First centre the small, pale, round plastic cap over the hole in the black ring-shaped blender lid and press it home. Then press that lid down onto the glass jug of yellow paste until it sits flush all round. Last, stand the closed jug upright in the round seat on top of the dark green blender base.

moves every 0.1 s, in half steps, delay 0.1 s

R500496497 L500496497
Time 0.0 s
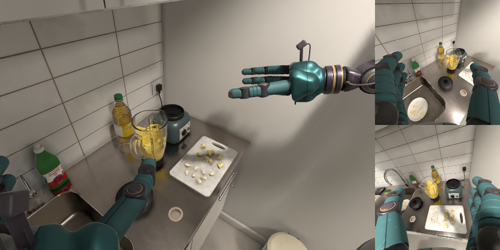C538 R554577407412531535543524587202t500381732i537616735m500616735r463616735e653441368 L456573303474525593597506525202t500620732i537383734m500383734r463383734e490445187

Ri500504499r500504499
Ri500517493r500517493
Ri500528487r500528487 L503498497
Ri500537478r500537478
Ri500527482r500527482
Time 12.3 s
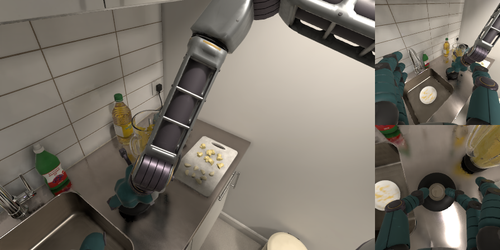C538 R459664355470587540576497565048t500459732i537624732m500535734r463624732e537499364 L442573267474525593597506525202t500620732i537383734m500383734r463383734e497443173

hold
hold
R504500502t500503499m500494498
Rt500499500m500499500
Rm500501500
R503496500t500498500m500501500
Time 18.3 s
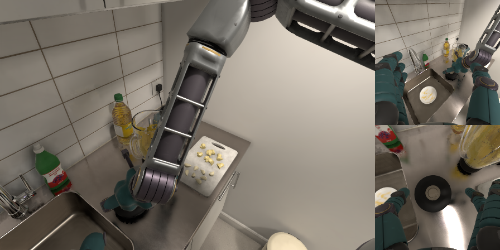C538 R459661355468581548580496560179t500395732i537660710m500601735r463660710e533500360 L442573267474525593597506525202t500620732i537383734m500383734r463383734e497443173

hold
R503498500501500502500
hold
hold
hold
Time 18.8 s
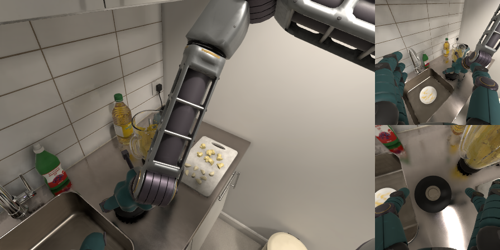C538 R459661355467581549580497560178t500395732i537660710m500601735r463660710e533500360 L442573267474525593597506525202t500620732i537383734m500383734r463383734e497443173

hold
R502496499500494500500
R498496494500488500500
R495498494498482501500
R494498492498480501500
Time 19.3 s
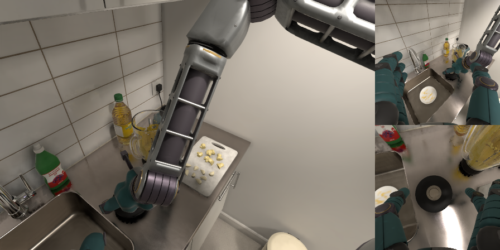C538 R458661354464581547576497565178t500395732i537660710m500601735r463660710e534499360 L442573267474525593597506525202t500620732i537383734m500383734r463383734e497443173

R496498495498484501500
R496496495500488500500
hold
hold
hold
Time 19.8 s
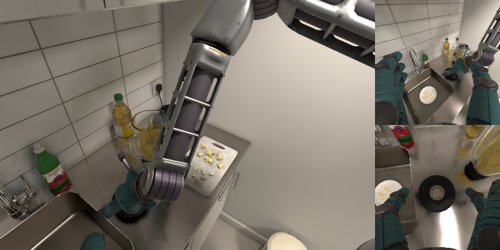C538 R456661353460581543570497572178t500395732i537660710m500601735r463660710e535499361 L442573267474525593597506525202t500620732i537383734m500383734r463383734e497443173

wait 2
R503510500t500506500i500504496m500496500r500504496
R503524500498500501500
R504534502m500496500
R503532503m500496500
R503528500t500501500m500496500
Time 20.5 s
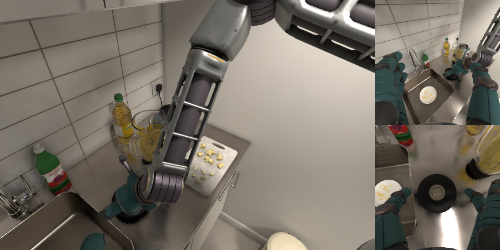C538 R456667353460581542570497572168t500401732i537659711m500597735r463659711e534504362 L442573267474525593597506525202t500620732i537383734m500383734r463383734e497443173

R503524500t500502500m500496500
R504518499t500503500
R503512500t500501500m500497500r500505496
R503506500t500507501i500502498m500487501r500501499
Rt500499500i500505495m500498500r500505496
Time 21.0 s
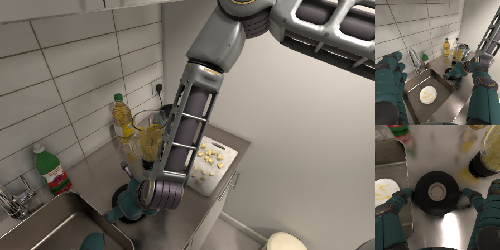C538 R456672353460581543570497572161t500403732i537659712m500592735r463661710e532508362 L442573267474525593597506525202t500620732i537383734m500383734r463383734e497443173

Rt500501500i500506494m500503500
Ri500506494
Ri500506494r500502498
hold
R503496500i500507494
Ri500510491
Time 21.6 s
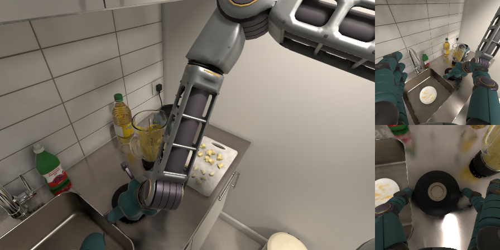C538 R456672353459581542570497572159t500405732i537657713m500592735r463662709e532508362 L442573267474525593597506525202t500620732i537383734m500383734r463383734e497443173

Ri500506494
Rt500506500i500504496m500496500r500503497
Rt500511500m500490500
R503496500t500511500m500489500
Rt500508500m500489500r500503497
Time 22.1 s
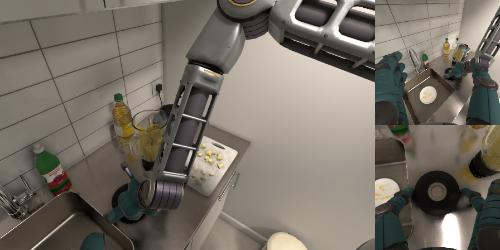C538 R456672353459581542570497572146t500412732i537659711m500586735r463661710e532508362 L442573267474525593597506525202t500620732i537383734m500383734r463383734e497443173

Rt500505500m500491500
Rt500497500i500504497m500495500r500502498
Rt500504501i500499500m500484500r500498501
Rt500512501i500494505m500474500r500494505
Rt500515501i500490508r500491507
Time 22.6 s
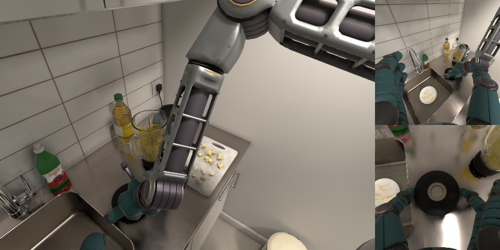C538 R456672353459581542570498572137t500413732i537659711m500578735r463656714e533508362 L442573267474525593597506525202t500620732i537383734m500383734r463383734e497443173

Rt500523500i500490508m500471498r500492506
Ri500490508r500494504
Ri500489507r500497502
Rt500521500i500490506
Ri500493504m500470498r500502499
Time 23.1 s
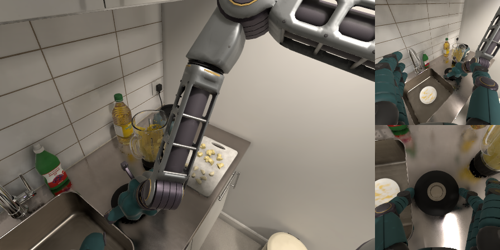C538 R456672353459581542570498572135t500415732i537641724m500578735r463640726e533508362 L442573267474525593597506525202t500620732i537383734m500383734r463383734e497443173

Ri500491505
Ri500491505
hold
Ri500494503
hold
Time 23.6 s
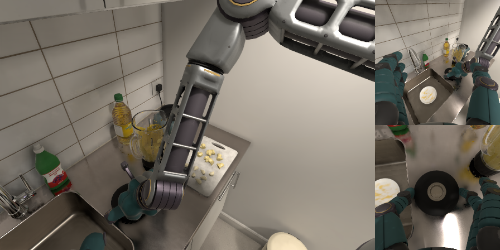C538 R456672353459581542570498572135t500415732i537631730m500578735r463642724e533508362 L442573267474525593597506525202t500620732i537383734m500383734r463383734e497443173

R503494500
R503472500500502500500i500497501e504488502
R503446500500504500500
R501414502500508500500
R500394500500510500500i500498501
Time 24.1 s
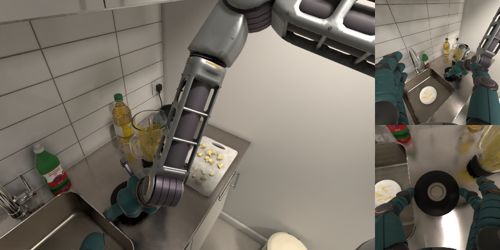C538 R456661353460581544572498569135t500415732i537626732m500578735r463642724e535501362 L442573267474525593597506525202t500620732i537383734m500383734r463383734e497443173

R500380497500512500500
R503378500502514499500
R502378506502514499500e528416484
R503378510500514497500e534420488
R510382525500516497500e540424492
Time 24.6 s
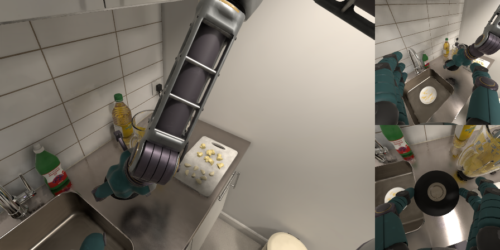C538 R457635354465581547578498562135t500415732i537625733m500578735r463642724e542478359 L442573267474525593597506525202t500620732i537383734m500383734r463383734e497444173

R515384537502516499500e546426496
R523394553502516499500
R529402567502516499500
R534420578502516499500
R535436583502514499500
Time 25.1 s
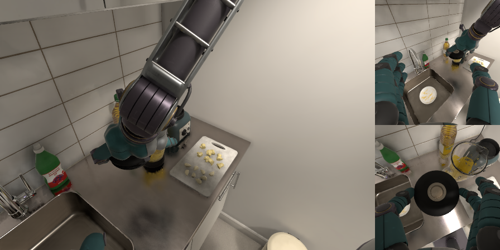C538 R463609369472581551586497551135t500415732i537625733m500578735r463642724e557461360 L442573267474525593597506525202t500620732i537383734m500383734r463383734e497444173

R533454577502512499500
R529466567500510500500
R524476550501508502500
R518482534503506500500
R510490518
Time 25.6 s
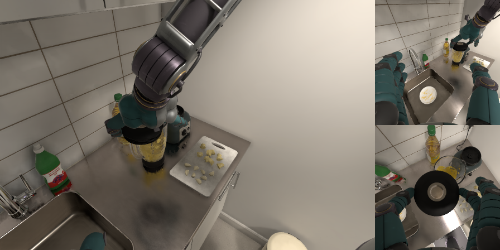C538 R469603382475581553589498545135t500415732i537625733m500578735r463642724e567455363 L442573267474525593597506525202t500620732i537383734m500383734r463383734e497444173

R505494506
hold
hold
hold
R507498518497500500500
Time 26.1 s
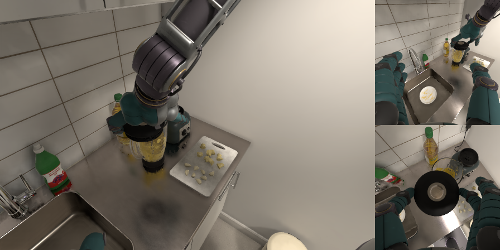C538 R469602382476581554590497544135t500415732i537624733m500578735r463642724e566455363 L442573267474525593597506525202t500620732i537383734m500383734r463383734e497443173

R509500539493500498500e517512527
R512502565489500493500
R514506577486500493500
R514506582485500494500
R513508575487500497500
